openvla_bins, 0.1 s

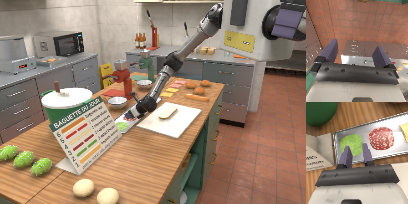R -144 77 1410, -69 38 61, 50 -36 79, 30. L 285 -156 503, -14 88 44, 53 -31 79, 94. Base. Camera 732, -1 -91 -41

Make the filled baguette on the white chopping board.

127 128 128 128 128 128 81 128 128 128 128 128 128 255 128 128 128
